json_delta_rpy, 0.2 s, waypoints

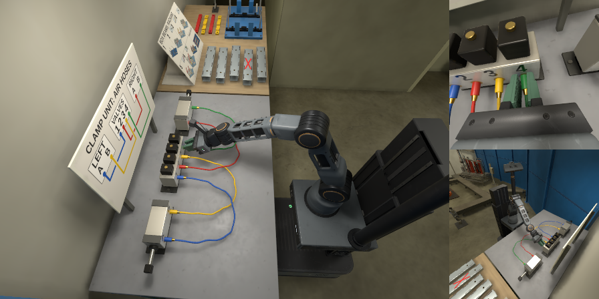R 663 -159 75, 86 -2 -51, -3 -100 0, 14. Base. Camera 467 439 924, 4 -57 -82, -100 -4 -2

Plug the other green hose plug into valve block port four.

{"arm": {"position": {"x": -1.3, "y": 0.3, "z": 0.5}, "rotation": {"roll": -0.1, "pitch": 0.0, "yaw": 0.3}, "grip": 0.25}}
